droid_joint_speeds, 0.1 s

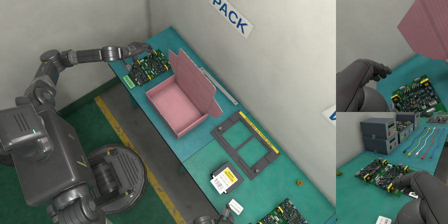R joints 13 45 8 95 19 -62 83, 538 -534 154, 63 20 -75, 34 -94 3, 96, tips 15 -12 123, 21 106 124, 4 106 125, -13 107 122, -28 104 102. L joints 24 59 -21 113 30 -62 47, 522 365 180, 31 0 -95, -93 -17 -31, 96, tips 15 12 123, 21 -106 124, 4 -106 125, -13 -107 122, -28 -104 102. Torso joints 334. Base. Camera 288 -314 1244, 18 30 -94, 88 -47 1

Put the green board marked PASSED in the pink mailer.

[-0.04, 0.03, -0.02, 0.05, -0.01, -0.03, 0.17, 0.00, 0.000, 0.000, 0.000, 0.000, 0.000, 0.000, 0.000, 0.000, 0.000, 0.000, 0.000, 0.000, 0.000, 0.000, 0.000, 0.00, 0.00, 0.00, 0.00, 0.01, -0.01, 0.00, 0.00, 0.000, 0.000, 0.000, 0.000, 0.000, 0.000, 0.000, 0.000, 0.000, 0.000, 0.000, 0.000, 0.000, 0.000, 0.000, -0.003, 0.000, 0.000, 0.00]
